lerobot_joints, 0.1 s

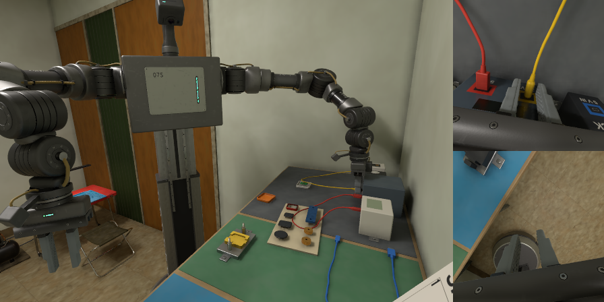R joints 89 40 -105 94 -72 -6 147, 552 -310 985, 8 0 -100, -5 -100 0, 27. L joints 85 74 -122 80 -51 1 136, 403 645 899, 5 4 -100, -61 79 0, 26. Torso joints 864. Base. Camera 1020 -136 1284, -91 33 -23, 35 94 -4
{"right_j1.pos": 88.9, "right_j2.pos": 39.5, "right_j3.pos": -105.1, "right_j4.pos": 93.8, "right_j5.pos": -71.7, "right_j6.pos": -5.7, "right_j7.pos": 146.7, "right_grip.pos": 24, "left_j1.pos": 84.7, "left_j2.pos": 74.0, "left_j3.pos": -121.9, "left_j4.pos": 80.5, "left_j5.pos": -50.7, "left_j6.pos": 1.4, "left_j7.pos": 136.0, "left_grip.pos": 23, "t1.pos": 863.6, "forward.pos": 0.0, "left.pos": 0.0, "turn_left.pos": 0.0}

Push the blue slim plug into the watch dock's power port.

{"right_j1.pos": 88.9, "right_j2.pos": 39.5, "right_j3.pos": -105.2, "right_j4.pos": 93.8, "right_j5.pos": -71.7, "right_j6.pos": -5.7, "right_j7.pos": 146.6, "right_grip.pos": 24, "left_j1.pos": 85.0, "left_j2.pos": 74.2, "left_j3.pos": -121.8, "left_j4.pos": 80.7, "left_j5.pos": -50.9, "left_j6.pos": 1.4, "left_j7.pos": 135.9, "left_grip.pos": 23, "t1.pos": 863.6, "forward.pos": -0.1, "left.pos": 0.0, "turn_left.pos": 0.0}
